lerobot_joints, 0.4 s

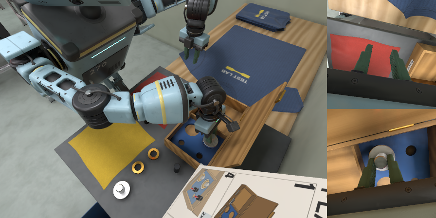R joints 124 0 -90 52 81 -82 53, 676 -2 918, 26 0 -96, -2 -100 -1, 23. L joints 147 54 -99 121 -70 92 -25, 420 232 994, 0 0 -100, 100 -2 0, 36. Torso joints 355. Base. Camera 718 -310 1464, -38 44 -81, 77 63 -2
{"right_j1.pos": 124.4, "right_j2.pos": 0.3, "right_j3.pos": -90.4, "right_j4.pos": 51.5, "right_j5.pos": 81.3, "right_j6.pos": -82.3, "right_j7.pos": 52.9, "right_grip.pos": 21, "left_j1.pos": 147.0, "left_j2.pos": 53.7, "left_j3.pos": -99.2, "left_j4.pos": 121.2, "left_j5.pos": -70.3, "left_j6.pos": 92.4, "left_j7.pos": -24.6, "left_grip.pos": 33, "t1.pos": 354.6, "forward.pos": 0.0, "left.pos": 0.0, "turn_left.pos": 0.0}

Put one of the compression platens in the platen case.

{"right_j1.pos": 124.2, "right_j2.pos": -0.1, "right_j3.pos": -90.4, "right_j4.pos": 51.6, "right_j5.pos": 81.0, "right_j6.pos": -82.2, "right_j7.pos": 53.4, "right_grip.pos": 0, "left_j1.pos": 147.0, "left_j2.pos": 53.7, "left_j3.pos": -99.2, "left_j4.pos": 121.3, "left_j5.pos": -70.3, "left_j6.pos": 92.4, "left_j7.pos": -24.6, "left_grip.pos": 33, "t1.pos": 354.6, "forward.pos": -0.2, "left.pos": 0.0, "turn_left.pos": 0.0}
